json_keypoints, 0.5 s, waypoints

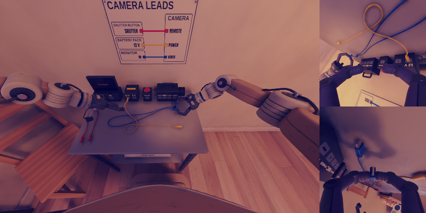R 516 -104 42, 8 69 -72, -91 -25 -33, 5, tips 0 -12 129, 0 10 131. L 446 196 147, 36 -58 -73, 58 75 -31, 34, tips 0 26 130, 0 -25 131. Base. Head 0 50. Camera 105 1 564, 64 0 -77, 0 -100 0
{"right": {"points": [507.3, -186.2, 128.5, 528.1, -100.7, 46.0, 504.9, -107.0, 37.6], "thumb": [0.0, -11.6, 128.6], "index": [0.0, 10.5, 130.6]}, "left": {"points": [402.8, 266.3, 234.1, 462.2, 216.8, 138.4, 430.6, 176.1, 155.3], "thumb": [0.0, 25.8, 130.2], "index": [0.0, -25.0, 131.0]}, "base": [0.0, 0.0, 0.000], "head": [-0.002, 0.873]}

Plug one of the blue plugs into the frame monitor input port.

{"right": {"points": [461.6, -83.6, 177.2, 473.6, 7.7, 99.6, 457.5, 0.0, 90.7], "thumb": [0.0, 4.0, 118.2], "index": [0.0, -15.6, 110.0]}, "left": {"points": [469.0, 213.8, 188.6, 461.9, 118.7, 111.0, 435.8, 100.3, 154.8], "thumb": [0.0, 25.1, 130.3], "index": [0.0, -25.0, 130.9]}}
